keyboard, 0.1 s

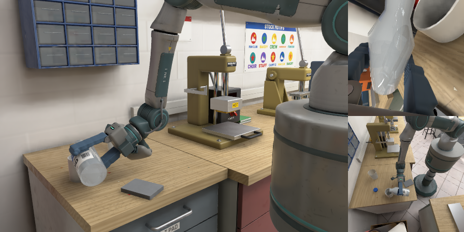R -243 322 736, -71 52 -48, 35 85 40, 73. Camera 380, 0 22 98, 100 1 0

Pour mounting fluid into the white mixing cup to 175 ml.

> r1 k1 l1 x10
